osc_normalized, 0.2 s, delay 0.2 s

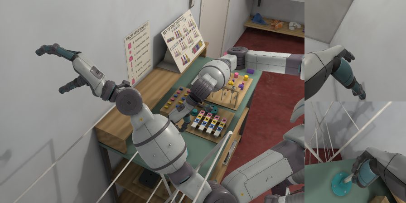R 629 265 180, -1 -1 -100, 69 73 -1, 16, tips 18 38 151, 32 64 149, 0 85 155. L 866 668 703, 91 37 -18, -20 0 -98, 119, tips 21 14 152, 30 -130 154, 6 -130 154. Camera 232 1080 1158, 42 -63 -65, -85 -53 -4

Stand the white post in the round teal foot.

[0.003, 0.004, 0.023, 0.000, 0.000, 0.000, 0.37, -0.001, 0.011, 0.001, -0.003, -0.007, 0.005, 0.004, -0.016, 0.002, -0.001, 0.001, 0.000, 0.000, 0.000, 0.000, -1.00, 0.000, 0.000, 0.000, 0.000, 0.000, 0.000, 0.000, 0.000, 0.000]
